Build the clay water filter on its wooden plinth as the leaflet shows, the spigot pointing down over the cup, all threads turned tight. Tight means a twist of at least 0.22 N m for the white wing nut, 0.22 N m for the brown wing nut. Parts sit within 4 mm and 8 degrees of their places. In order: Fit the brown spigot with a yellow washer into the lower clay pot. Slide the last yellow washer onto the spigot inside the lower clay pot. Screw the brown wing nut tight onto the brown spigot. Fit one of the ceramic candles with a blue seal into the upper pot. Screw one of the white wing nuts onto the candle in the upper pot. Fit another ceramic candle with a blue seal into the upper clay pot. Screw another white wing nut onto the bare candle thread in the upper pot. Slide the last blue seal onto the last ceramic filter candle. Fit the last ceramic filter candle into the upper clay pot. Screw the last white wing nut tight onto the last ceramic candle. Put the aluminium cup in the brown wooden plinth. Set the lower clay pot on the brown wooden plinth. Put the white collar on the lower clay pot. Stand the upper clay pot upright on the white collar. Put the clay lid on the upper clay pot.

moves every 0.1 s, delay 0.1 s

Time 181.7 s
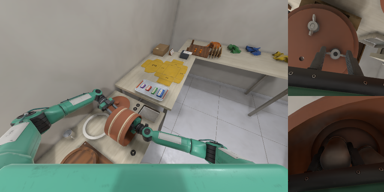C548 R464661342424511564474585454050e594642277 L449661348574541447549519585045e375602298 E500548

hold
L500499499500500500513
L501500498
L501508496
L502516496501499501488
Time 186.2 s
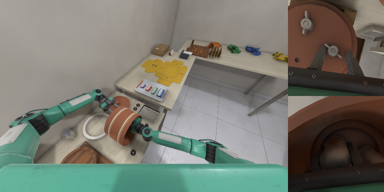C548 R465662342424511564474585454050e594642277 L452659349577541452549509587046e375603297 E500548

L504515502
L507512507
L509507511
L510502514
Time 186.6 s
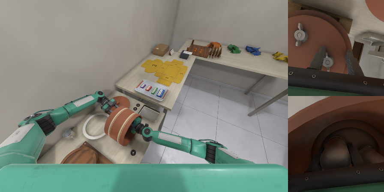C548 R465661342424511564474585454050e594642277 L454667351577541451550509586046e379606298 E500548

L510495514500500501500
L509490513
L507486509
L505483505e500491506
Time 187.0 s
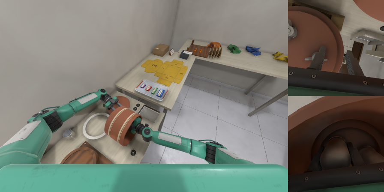C548 R465661342424510565473585455050e593642277 L457665357576542451550510586046e384606303 E500548

L503482501499499501500
L502481500
L500480496499500500500
L496481491498500500500
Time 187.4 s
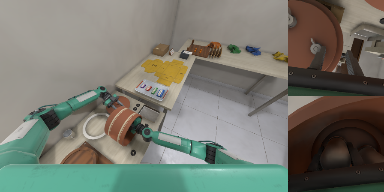C548 R465661342424510565473585455050e593643275 L458658357577542451549510586046e383603303 E500548

L493490486498500501500
L492495483
L492502484
L493508485498501501500
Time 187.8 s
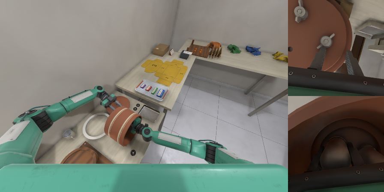C548 R464661342424510564473585454050e593643276 L455655352576542451549511586045e377601300 E500548

L496513489
L498515493498500501488
L499511493
L499505491
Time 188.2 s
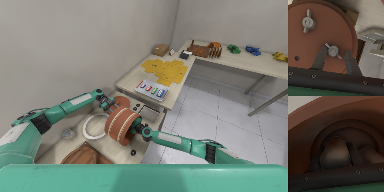C548 R465662342424511564473585455050e593642277 L453660349576541450549515586033e376603298 E500548

L499501492
R501498499500500500500
hold
R502498499 L501499500500500500467
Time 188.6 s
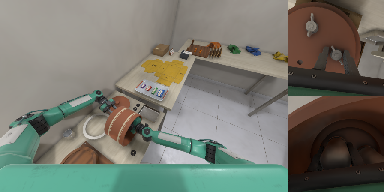C548 R465662342424511564474585454050e593642277 L452661346576541450549514586033e374603296 E500548

hold
hold
L501499498
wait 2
L501499499507501496500
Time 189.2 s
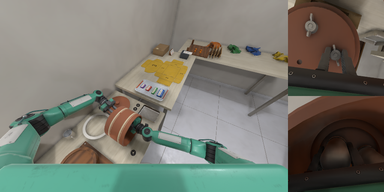C548 R465661342424511564474585454050e594642277 L452661347576541450549514586025e374603296 E500548

L501499499514501493500
L501500499517500491500
L501499499517500490500e492502489
L501499499516500491500
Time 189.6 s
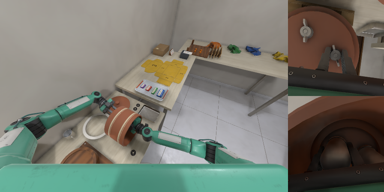C548 R464662342424511564474585454050e594642277 L452661347581542458549492587025e372604292 E500548

L501499499516501491500
L501499499517501491500
L501499499517500491500
L501499499516500491500
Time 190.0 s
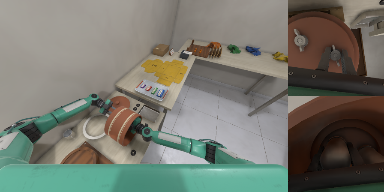C548 R464662342424511564474585454050e593642277 L452661347586539468546465582025e369606287 E500548

L501499499516501491500
L501499499517501491500
L501499499517500491500
L501499499517500491500
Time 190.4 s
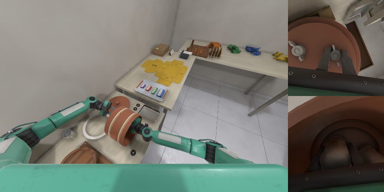C548 R464662342424511564474585454050e593642277 L453661348591534477540441570025e367609282 E500548

L501499498517501491500
L501499498517501491500
L501500498516500491500e503509493
L501500498516500491500
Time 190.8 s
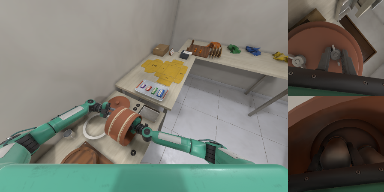C548 R464662342424511564474585454050e593642277 L453660348595525484530421553025e367613277 E500548

L501500498516501492500
L502499499513501494500
L502500497509500495500
L502500497507500497500
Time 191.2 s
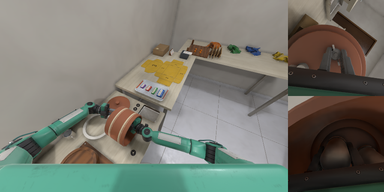C548 R465662342424511564473585454050e593643277 L453660349598517488520409536020e369617274 E500548

L502500497506501497500
L502500497506501497500
L502500497507501497500
L502500497507501497500
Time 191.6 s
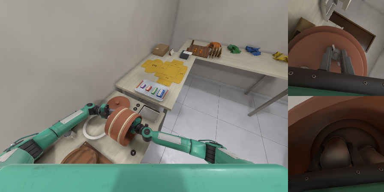C548 R465662342424511564473585454050e593643277 L453660349599513490515405528020e370619272 E500548

L502500497506501497500
L502500497506500497500
L502500497507500497500
L502500497507501497500
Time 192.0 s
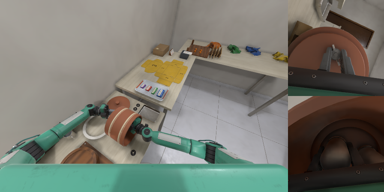C548 R465662342424511564473585454050e593643276 L453660349599508491510402520020e371621271 E500548

L502500497506501497500
L502500497505501498500
L502500497504501499500
L502501497503501499500
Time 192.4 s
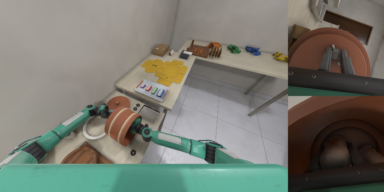C548 R465662342424511564473585454050e593643276 L453660349600505492506401512020e372623270 E500548

hold
L502501497502500500500
L502500497503500499500
L502500497503500499500
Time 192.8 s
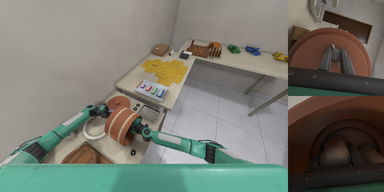C548 R465662342424511564473585454050e593643276 L453660349600503492504401509020e373624270 E500548

L502501497503501499500
hold
L502500497503501499500e501500503
hold
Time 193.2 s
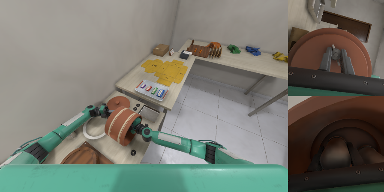C548 R465662342424511564473585454050e593643276 L453659349600502492502400506020e374624270 E500548

L502500497503501499500
R501499499 L501499499500500500500
hold
hold
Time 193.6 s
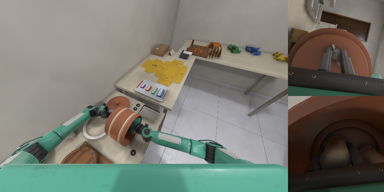C548 R464662342424511564473585454050e593643277 L452659349600501492501400505020e373624270 E500548

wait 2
L501499499503500499500
L501498499505500498500e507507498
L501499499504500498500
hold
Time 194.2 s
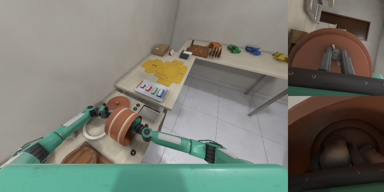C548 R464662342424511564473585454050e593643277 L452659349600500492500400502020e374625270 E500548

hold
L501499499502500499500
L501499499503500499500
hold
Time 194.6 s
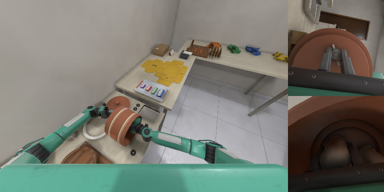C548 R464662342424511564473585454050e593643277 L452659349600499492499400500020e375626270 E500548

hold
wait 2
L501499499501500500500
hold
hold
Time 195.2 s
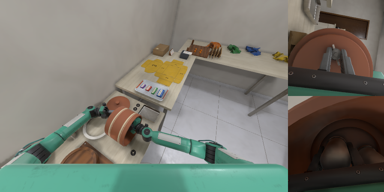C548 R464662342424510564473585455050e593643277 L452659349600498492498400499020e375626269 E500548

L501499499503500498500
L501498499505500497500
L501498499505500498500
hold
hold
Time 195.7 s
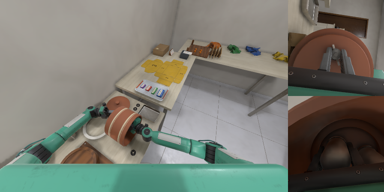C548 R464662342424510564473585455050e593643277 L452659349600496492496400495020e376627269 E500548

hold
L501499499
hold
hold
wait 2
